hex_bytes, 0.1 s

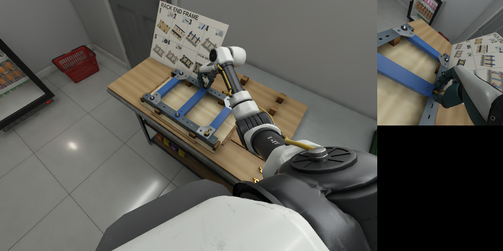R 81 609 627, 0 100 0, -76 -1 65, 18, tips 15 30 125, 23 62 126, 6 63 125, -10 40 66, -22 39 60. Base. Head -26 57. Camera 709, 0 84 54, 100 0 0

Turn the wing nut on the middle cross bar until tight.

800800800800802846D34800800800800800800800800800800800800800800800800800800800800
